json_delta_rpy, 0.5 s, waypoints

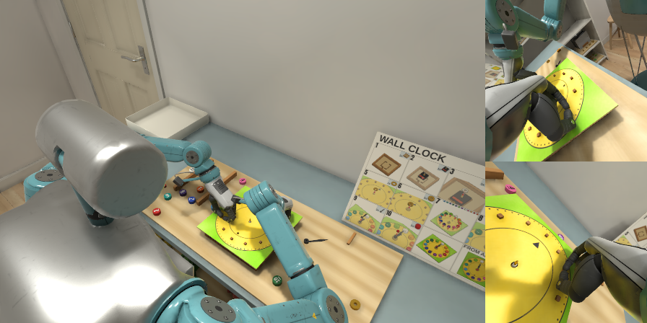R 520 -85 54, -3 -3 -100, 100 0 -3, 0, tips 18 35 107, 20 52 108, 7 45 63. L 436 61 54, -4 -2 -100, 0 100 -3, 0, tips 18 -35 107, 19 -52 109, 6 -45 62. Base. Camera -8 -421 801, 58 52 -62, 64 -77 -4

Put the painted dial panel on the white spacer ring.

{"right": {"position": {"x": 0.5, "y": 0.0, "z": -13.1}, "rotation": {"roll": 0.1, "pitch": -0.2, "yaw": -0.1}, "thumb": {"thumb_x": 2.0, "thumb_y": 14.1, "thumb_z": -8.4}, "index": {"index_x": 1.4, "index_y": -11.8, "index_z": -7.2}, "middle": {"middle_x": 0.0, "middle_y": 0.1, "middle_z": 0.8}}, "left": {"position": {"x": -0.4, "y": 0.3, "z": -13.1}, "rotation": {"roll": 0.2, "pitch": -0.4, "yaw": 0.2}, "thumb": {"thumb_x": 2.9, "thumb_y": -13.2, "thumb_z": -7.3}, "index": {"index_x": 3.2, "index_y": 13.0, "index_z": -9.9}, "middle": {"middle_x": 0.0, "middle_y": 0.9, "middle_z": 0.9}}, "base": {"forward": -0.7, "left": -0.8, "turn_left": 0.0}}
